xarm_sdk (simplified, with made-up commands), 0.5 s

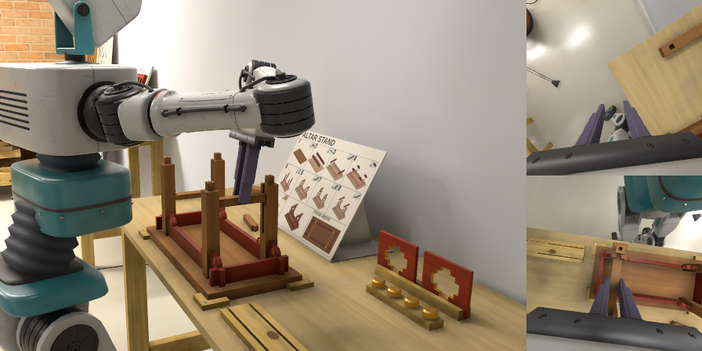R 298 -274 194, -17 5 -98, 29 96 0, 19. L 310 420 160, 0 0 -100, 77 -64 0, 43. Base. Camera -432 -1102 494, 68 70 -22, 72 -69 1
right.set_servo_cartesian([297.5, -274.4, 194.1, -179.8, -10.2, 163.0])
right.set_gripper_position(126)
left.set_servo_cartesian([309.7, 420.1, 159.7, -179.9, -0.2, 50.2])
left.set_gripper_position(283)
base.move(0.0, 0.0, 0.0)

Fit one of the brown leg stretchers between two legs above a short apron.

right.set_servo_cartesian([297.0, -274.6, 139.8, -179.9, -10.0, 163.0])
right.set_gripper_position(0)
left.set_servo_cartesian([309.5, 420.3, 159.3, -179.9, -0.2, 50.2])
